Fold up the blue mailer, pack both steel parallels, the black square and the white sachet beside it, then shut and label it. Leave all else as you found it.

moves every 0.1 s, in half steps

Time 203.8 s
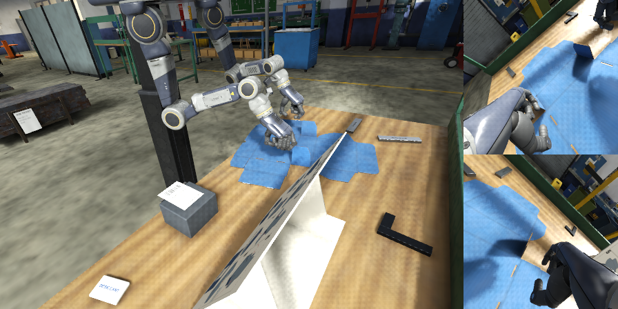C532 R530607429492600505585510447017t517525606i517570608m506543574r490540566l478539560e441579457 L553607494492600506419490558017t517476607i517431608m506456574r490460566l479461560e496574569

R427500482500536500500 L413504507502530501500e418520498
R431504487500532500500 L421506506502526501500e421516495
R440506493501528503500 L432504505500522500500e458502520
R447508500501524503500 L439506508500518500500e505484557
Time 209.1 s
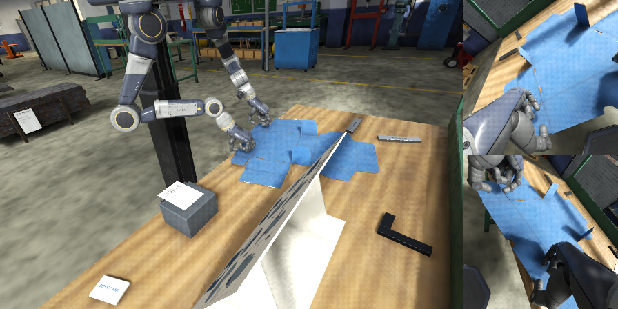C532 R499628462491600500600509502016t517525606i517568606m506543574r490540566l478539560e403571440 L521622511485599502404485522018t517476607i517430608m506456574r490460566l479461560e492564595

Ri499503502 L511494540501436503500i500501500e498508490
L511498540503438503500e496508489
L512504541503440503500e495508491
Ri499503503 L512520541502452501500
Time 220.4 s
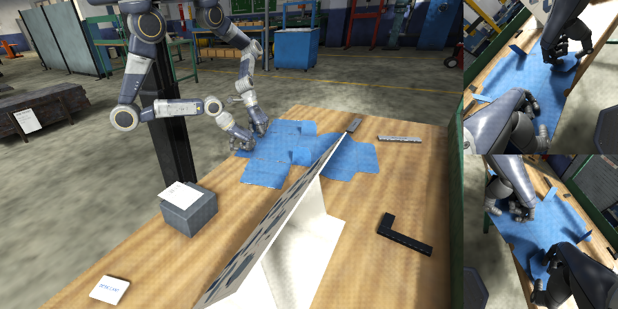C532 R500627462492600500600508503016t517525606i517568606m506543574r490540566l478539560e402571440 L517628497494600508445490583018t517476607i517429608m506456574r490460566l479461560e521550589

R485482480499518506500i498507506 L497450501e527472499
R484462468498528505500 L518420504504488502500i500498501
R485446471499530502500 L545418512500468500500i501506497
R489440466499534502500 L561438510496464498500i501507497
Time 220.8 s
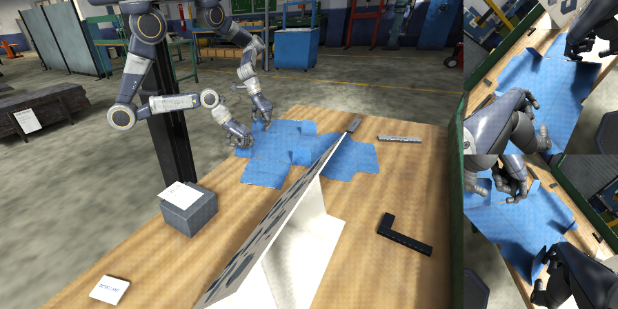C532 R497618455490599502598510482019t517525606i516574611m506543574r490540566l478539560e399570441 L523613499492599507433489573019t517476607i516427609m506456574r490460566l479461560e523545591

R502436452499540502500i501497497 L563462496494480495500i501505497
R518446436500546500500i501496497 L559492476493502492500
R534466425500548500500i501496497 L549522459493524492500
R543484419499548502500 L535550457493530492500
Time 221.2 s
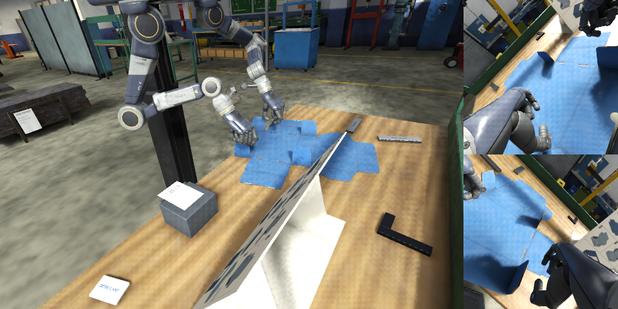C532 R502608441491599505586511450017t517524606i517570608m506543574r490540566l478539560e406573448 L536613492497600502437497578018t517476607i517430607m506456574r490460566l479461560e526543590

R549498415499548502500 L522572466494524495500e511512472
R542506416500548500500 L508564482495516496500e501516478
R527512416498550499500 L500532496e497510492
R508522418498552499500
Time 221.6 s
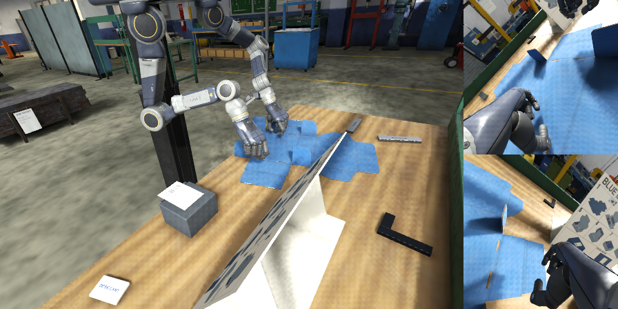C532 R511610422493599509561511421017t517524606i517569608m506543574r490540566l478539560e422578455 L538624489500600500445500583018t517476607i517430607m506456574r490460566l479461560e527545585

R491534423498552499500
R479548434498544499500
R479562449498534499500
R485554469498522499500 L498500499
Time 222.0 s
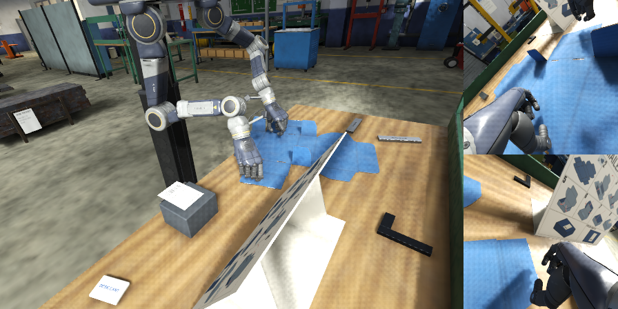C532 R507622409496599510534511407017t517524606i517569608m506543574r490540566l478539560e427579456 L538624489500600500445500583018t517476607i517430607m506456574r490460566l479461560e527545585

R492526488498510499500
R496506498
hold
hold
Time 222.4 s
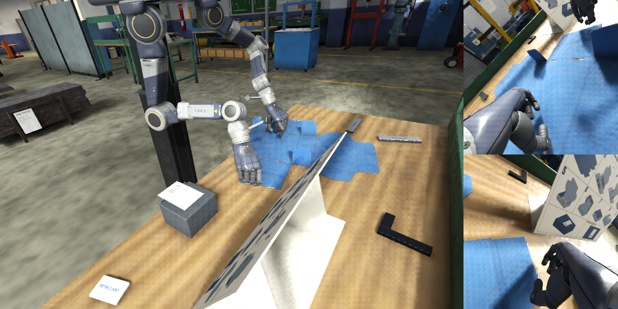C532 R507624408496599510532510406017t517524606i517569608m506543574r490540566l478539560e426579456 L538624489500600500445500583018t517476607i517430607m506456574r490460566l479461560e527546585

hold
R499510502 L497512501
R499520502 L497522501
R497524501 L497522501
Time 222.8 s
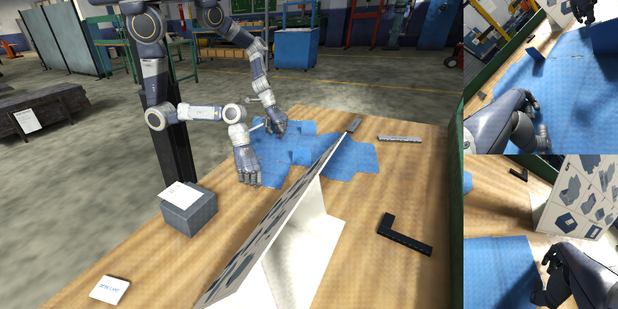C532 R507627409496599510532510406017t517524606i517569608m506543574r490540566l478539560e426579456 L538627489500600500445500583018t517476607i517430607m506456574r490460566l479461560e526547585

R497522501 L499518502
R497512501 L499518502
R499504502 L498516499
R503500512 L497514501t500501500i500501500
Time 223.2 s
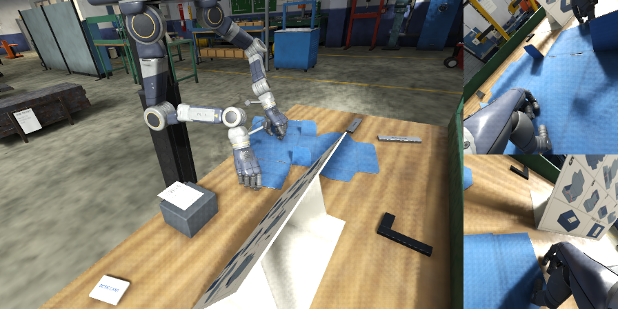C532 R507629409497599509532510406017t517524606i517569607m506543574r490540566l478539560e426579456 L538629489500600499445500583018t516476605i517431606m506456574r490460566l479461560e525549584

R510500522 Lt501495499i501505499m500500498r500500498l500500498
R509500519 Lt502490498i502510497m500500497r500500497
R507498514 L499512502t502487498i502512497m500500497l501500497
R506486511503498499500 Lt502492499i501506499m500500497r500500497
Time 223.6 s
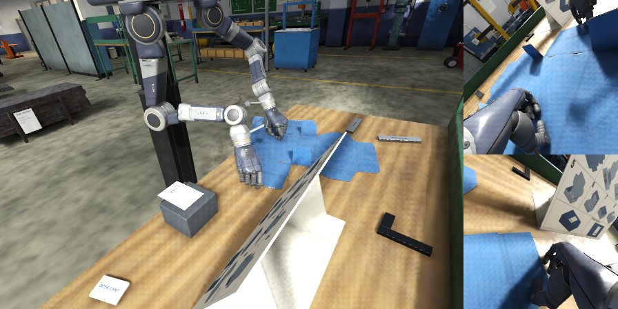C532 R508628412496599509531510406019t517524606i516573608m506543574r490540566l478539560e426579456 L538630489500600500445500583003t517467602i519441603m506456571r490460564l479461557e525549584

R504474511 Lt501499502i499499502m500500497r500500497l501499497
R504466511i501494499 Lt501503503i499494503m500500497r500500497
R504466511i501493498 Lt500505503i498493504m500500497r500500497l500500498
R506464511i501492498 Lt500506503i498493504m500500497r500500497l500500498
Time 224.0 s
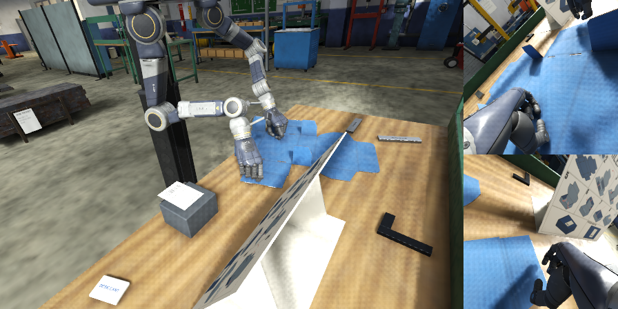C532 R508622413497599510532511406018t517524606i517571608m506543574r490540566l478539560e426579456 L538630489500600499445500583004t517467603i519440604m506456567r491460560l479460555e525549584

R504460511i501496499 Lt500506503i498493503m500499498r499499498
R503458512i500501500 Lt500506503i499493503m500499500r499498500l500499500
R504460515 Lt500506503i499494503m500500502r499499502l500500501
R507460519 Li499495503m500501503l500500502
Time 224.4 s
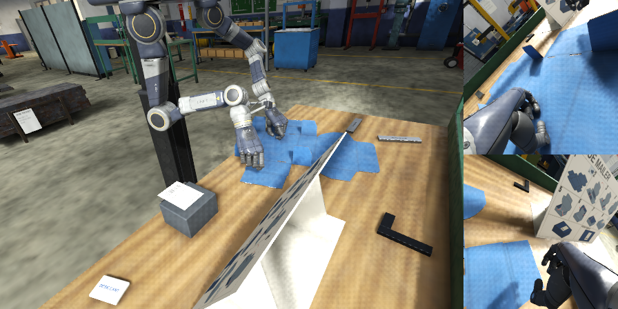C532 R510613416497599510532510406016t517525606i517569607m506543574r490540566l478539560e429579456 L538629489500600499445501583008t517469603i518436604m506456567r490459560l479460554e525549584

R508460521 Li499495503m500501504r500500503l500501502
R507462523i500501500 Lt500505503l500500502
R508466521 Lm500500503r500500502l501500502
R505478513 Lr500500502
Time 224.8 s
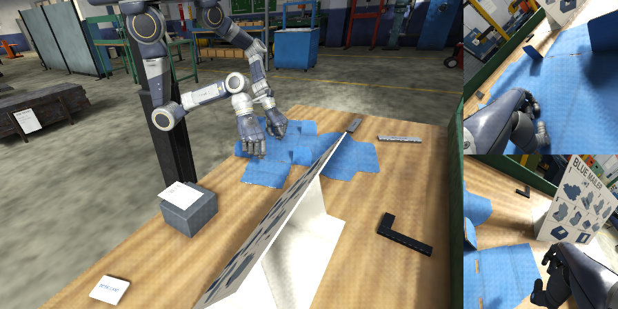C532 R512605421497599510532510406017t517525606i517569607m506543574r490540566l478539560e432579456 L538629488500600499445501583009t517470604i518436605m506457571r490459562l478460556e525549584

R502492505 Ll501501502
Lm500500501
Ll500500501
R497504497 Lm500500501r500501501
R490518478
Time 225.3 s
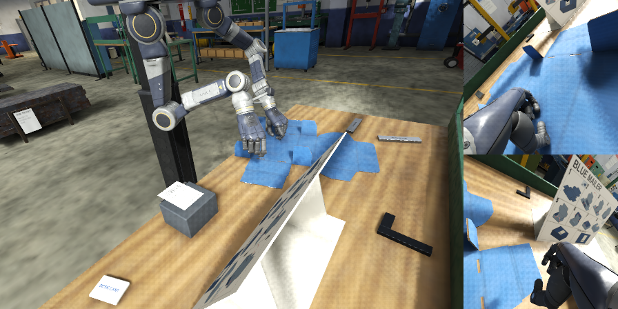C532 R512605421497599510532511406017t517525606i517570607m506543574r490540566l478539560e433579456 L538629488500600499445501583009t517470604i518435605m506457572r490459564l479461558e525549584

R484536458
R484554458
R487570466
R490578469
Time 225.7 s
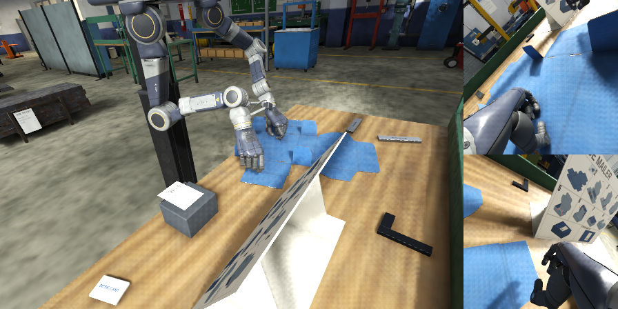C532 R509616413496599511532511406017t517525606i517570607m506543574r490540566l478539560e429579456 L538629488500600499445501583009t517470604i518435605m506457573r490460565l479461559e525549584

R489576471
R492554483
R496530498
R503514512
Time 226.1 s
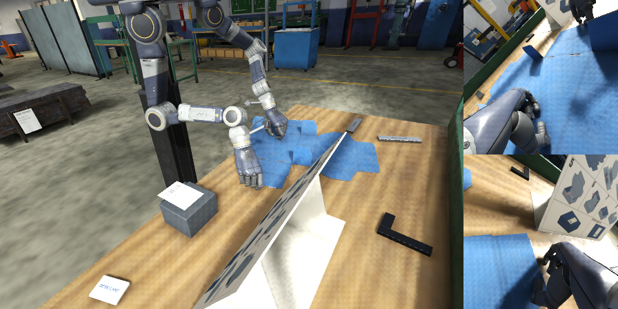C532 R508629409496599510532511406017t517525606i517570607m506543574r490540566l478539560e427579457 L538629488500600499445501583009t517470604i518435605m506457573r490460565l479461559e525549584

R509504524
R506502520
hold
R503502508i500498501
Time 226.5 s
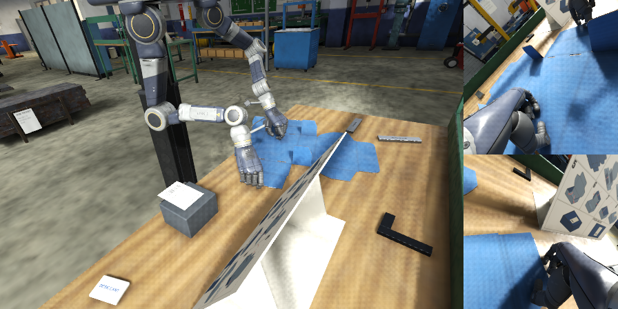C532 R509629411497599510532510406018t517525606i517571607m506543574r490540566l478539560e426579456 L538629488500600499445501583009t517470604i518435605m506457573r490460565l479461559e525549584

R504502511
Ri500497501
R504500511
R504488511i500496500
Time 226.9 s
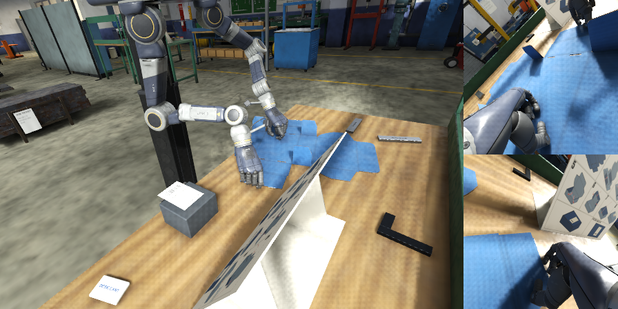C532 R509628412497600510531510406018t517524606i516572608m506543574r490540566l478539560e426579456 L538629488500600499445501583009t516470604i518435605m506457573r490460565l479461559e525549584

R504478511i501495500
R505480509i501493498
R503488508
R505484509i501492497
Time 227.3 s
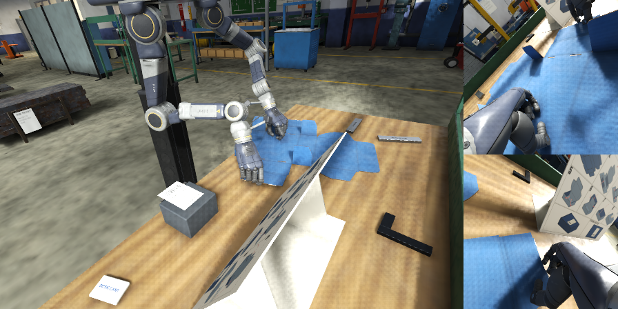C532 R509625412497599510532510406018t517524606i516573609m506543574r490540566l478539560e427579456 L538629488500600499445501583010t516471604i518435605m506457573r490460565l479461559e525549584

R504476511
R504482511i501492497
R504490511
R504480511i501493497
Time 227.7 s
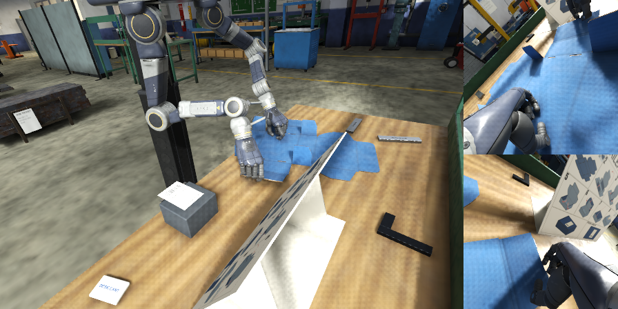C532 R509622413497599510532510406017t517525606i517571608m506543574r490540566l478539560e427579456 L538629488500600499445501583011t516471604i518434605m506457573r490460565l479461559e525549584

R505470513i501493497
R503478512
R504488511
R505480513
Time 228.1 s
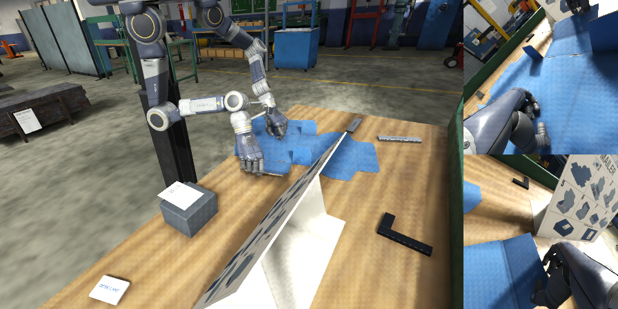C532 R510618414497599510532511406016t517525606i517568607m506543574r490540566l478539560e428579456 L538629489500600499445501583011t516472604i518434605m506457573r490460565l479461559e525549584

R507468519i501495499
R506476516
R504488511
R504482515i500497499
